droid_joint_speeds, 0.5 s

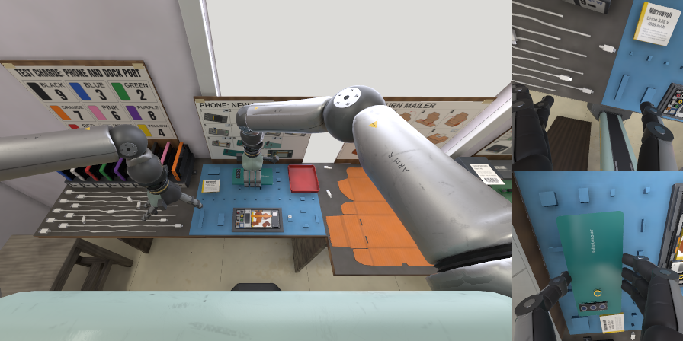R joints 89 -6 -126 58 -58 18 -20, 587 16 51, -2 1 -100, -100 1 2, 71, tips 0 -47 144, 23 41 146, 0 42 146, -23 42 147. L joints 85 57 -105 120 -74 -12 -109, 417 273 102, 0 0 -100, 17 -99 0, 126, tips 0 76 145, 23 -100 132, 0 -74 147, -23 -100 132. Torso joints 807. Base. Head 0 54. Camera 130 3 722, 59 0 -81, 0 -100 0

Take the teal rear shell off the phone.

[-0.07, -0.07, -0.03, -0.18, -0.01, 0.05, -0.08, 0.55, 0.000, 0.000, 0.000, 0.000, 0.000, 0.000, 0.000, 0.000, 0.000, 0.000, 0.000, 0.000, 0.00, 0.00, 0.00, 0.00, 0.00, 0.00, 0.00, 0.00, 0.000, 0.000, 0.000, 0.000, 0.000, 0.000, 0.000, 0.000, 0.000, 0.000, 0.000, 0.000, -0.002, 0.000, 0.000, 0.000, 0.00, 0.00]
